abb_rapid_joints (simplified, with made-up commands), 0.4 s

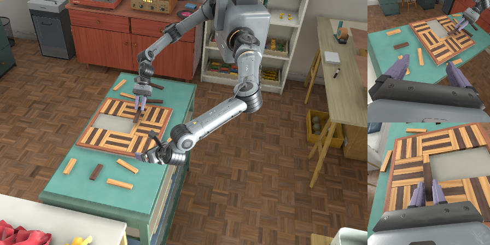R joints 47 19 -67 85 -41 -17 -129, 520 110 81, 24 71 -66, 95 -32 0, 22. L joints 95 80 -114 66 -45 59 -146, 499 548 215, 41 -71 -57, -87 -50 0, 94. Torso joints 466. Base. Camera 533 1510 1234, -13 -73 -67, -99 15 4
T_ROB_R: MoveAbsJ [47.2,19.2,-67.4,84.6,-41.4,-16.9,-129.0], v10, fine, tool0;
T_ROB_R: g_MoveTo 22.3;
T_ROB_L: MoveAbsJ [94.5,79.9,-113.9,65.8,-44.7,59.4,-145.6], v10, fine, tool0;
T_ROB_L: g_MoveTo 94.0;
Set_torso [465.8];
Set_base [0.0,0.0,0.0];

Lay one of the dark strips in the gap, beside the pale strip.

T_ROB_R: MoveAbsJ [49.0,12.5,-68.6,74.2,-38.4,-16.5,-130.6], v150, fine, tool0;
T_ROB_R: g_MoveTo 16.4;
Set_base [0.2,-0.1,0.0];
